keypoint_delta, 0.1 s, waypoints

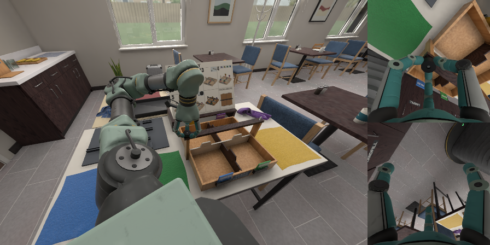R 479 308 -265, 0 100 0, -53 0 85, 142, tips 0 -82 147, 71 41 147, -71 41 147. L 13 372 373, 0 100 0, 4 0 100, 24, tips 0 19 144, 17 -10 144, -18 -11 145. Base. Head 58 40. Camera 549, 0 64 76, 100 0 0

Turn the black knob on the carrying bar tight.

R500500500 L500500500504500485495500516t500480488i472517480m529517479 B500500500
